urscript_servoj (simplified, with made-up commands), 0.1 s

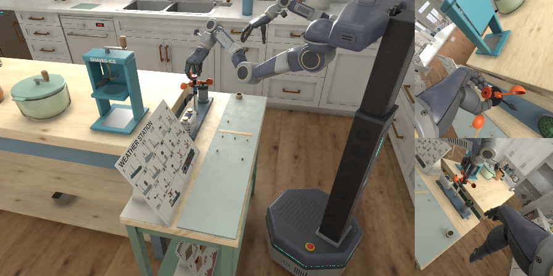R joints 41 74 -64 81 86 -68 -22, 584 -116 1122, 10 14 -98, 57 80 17, 96, tips 15 -12 123, 21 106 124, 4 106 125, -13 107 122, -28 104 102. L joints 4 65 -24 48 -17 -110 84, 642 274 1047, 0 1 -100, -11 -99 -1, 32, tips 15 -24 124, 24 -71 125, 6 -70 125, -10 -40 66, -21 -39 59. Torso joints 657. Base. Camera -353 1214 1705, 56 -57 -61, -73 -69 -2
right: servoj([0.7075, 1.2963, -1.1153, 1.4190, 1.4983, -1.1885, -0.3823])
right: rq_move(0)
right: set_thumb([0.015, -0.012, 0.123])
right: set_index([0.021, 0.106, 0.124])
right: set_middle([0.004, 0.106, 0.125])
right: set_ring([-0.013, 0.107, 0.122])
right: set_little([-0.028, 0.104, 0.102])
left: servoj([0.0730, 1.1428, -0.4159, 0.8342, -0.2976, -1.9213, 1.4666])
left: rq_move(170)
left: set_thumb([0.015, -0.024, 0.124])
left: set_index([0.024, -0.071, 0.125])
left: set_middle([0.006, -0.070, 0.125])
left: set_ring([-0.010, -0.040, 0.066])
left: set_little([-0.021, -0.039, 0.059])
set_torso([0.657])
set_base([0.000, 0.000, 0.0000])

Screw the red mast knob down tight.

right: servoj([0.7068, 1.2960, -1.1152, 1.4169, 1.4987, -1.1884, -0.3838])
left: servoj([0.0743, 1.1424, -0.4149, 0.8349, -0.2932, -1.9178, 1.4609])
left: rq_move(193)
left: set_thumb([0.015, -0.030, 0.125])
left: set_index([0.024, -0.064, 0.125])
left: set_middle([0.006, -0.066, 0.125])
set_base([0.000, 0.000, 0.0001])
